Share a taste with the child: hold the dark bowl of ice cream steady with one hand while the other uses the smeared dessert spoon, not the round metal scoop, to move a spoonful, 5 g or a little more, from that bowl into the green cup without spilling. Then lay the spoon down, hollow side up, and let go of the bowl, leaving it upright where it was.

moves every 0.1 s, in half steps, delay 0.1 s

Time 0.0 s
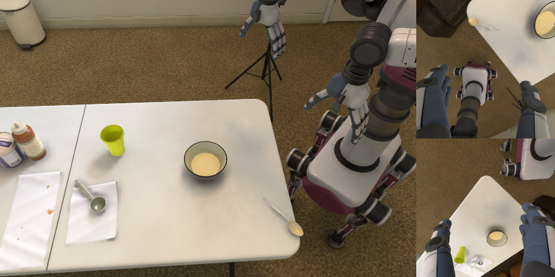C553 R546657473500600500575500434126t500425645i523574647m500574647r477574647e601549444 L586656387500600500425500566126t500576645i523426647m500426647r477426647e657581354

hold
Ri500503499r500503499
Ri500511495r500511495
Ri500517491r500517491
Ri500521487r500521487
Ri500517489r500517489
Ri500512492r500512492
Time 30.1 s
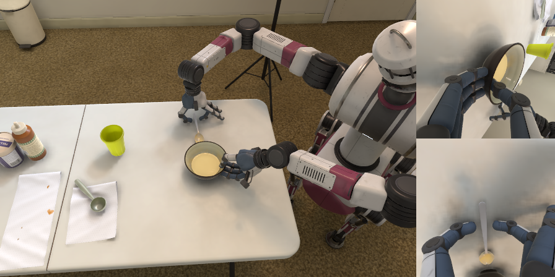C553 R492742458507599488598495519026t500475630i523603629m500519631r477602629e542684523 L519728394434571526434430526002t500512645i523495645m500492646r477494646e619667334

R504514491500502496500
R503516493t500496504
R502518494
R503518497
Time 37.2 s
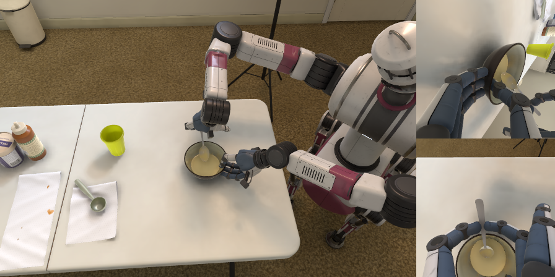C553 R499714425483585551597506523003t500484629i523593637m500504630r477590638e517659475 L519728394434571526434430526002t500512645i523495645m500492646r477494646e619667333

R502524488506500502500t500505497i500503497
R502522490
R502520488496498499500
R503516486493500497500
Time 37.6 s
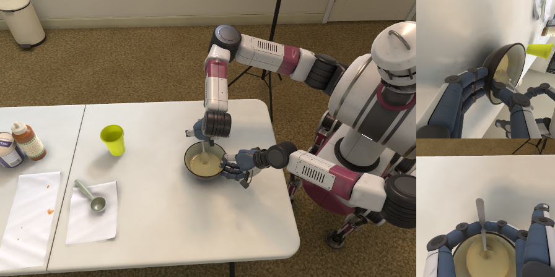C553 R499719423483583552597506523003t500484628i523592638m500505631r477590638e516659471 L519728394434571526434430526002t500512645i523495645m500492646r477494646e619667333

R503514486488500498500
R503512486484500498500
R502512488484500498500
R502510488482500495500
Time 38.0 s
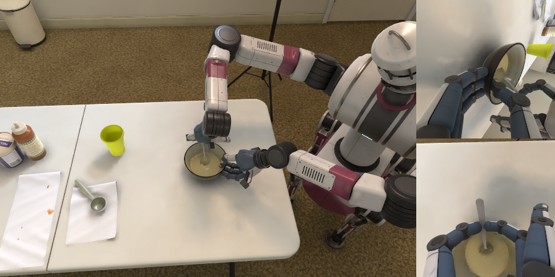C553 R500721420484588544597506522003t500484628i523591638m500505631r477590638e516660473 L519728394434571526434430526002t500512645i523495645m500492646r477494646e619667333

R502510488481500495500
R503506493478500496500
R502504494478500496500
R501502496480500497500
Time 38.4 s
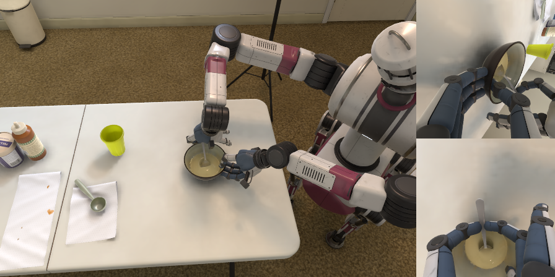C553 R500723418487594531598506521003t500484628i523591638m500505631r477590638e517662479 L519728394434571525434430526002t500512645i523495645m500492646r477494646e619667333

R501500498482500497500
R499498502480500497500
R500498506480500497500
R499500508481500495500
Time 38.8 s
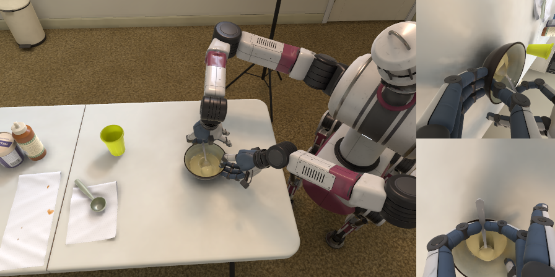C553 R500723418489598517598507520003t500484628i523591638m500505631r477590638e519665486 L519728394434571526434430526002t500512645i523495645m500492646r477494646e619667333

R499498508478500496500
R498498512476500495500
R497496514472500494500
R498496516470500495500
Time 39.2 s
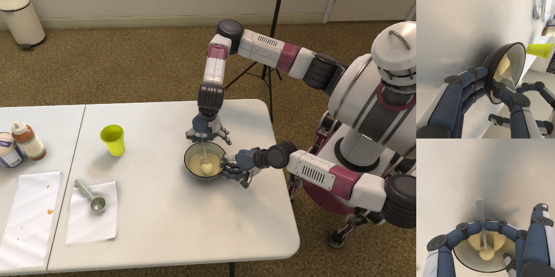C553 R500723420493600501598507519003t500484628i523591638m500505631r477590638e523669497 L519728394434571526434430526002t500512645i523495645m500492646r477494646e619667333

R497496518468500494500
R495496518468500494500
R497496514472500494500
R498496510480500497500
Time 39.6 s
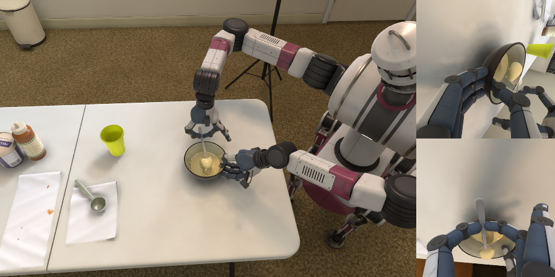C553 R499722422497598479598507518003t500484628i523591638m500505631r477590638e529675509 L519728394435571526434430526002t500512645i523495645m500492646r477494646e619667333

R500498506486500497500
hold
Lt500487494i500505499
hold
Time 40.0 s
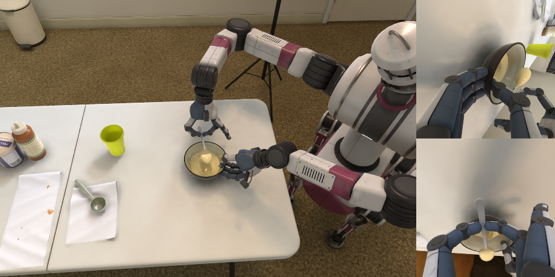C553 R499722423498596473598507517003t500484628i523591638m500505631r477590638e531677512 L519728394435571526434430526002t500512645i523495645m500492646r477494646e619667333

hold
hold
hold
hold
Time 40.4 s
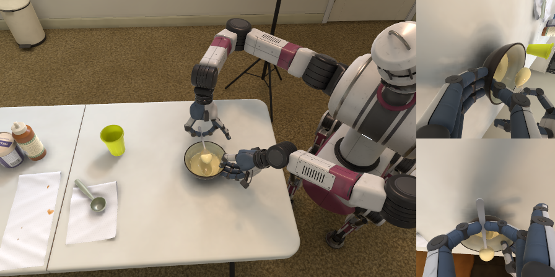C553 R499722423498596473598507517003t500484628i523591638m500505631r477590638e531677512 L519728394434571526434430526002t500512645i523495646m500492646r477494646e619667333

hold
hold
hold
hold
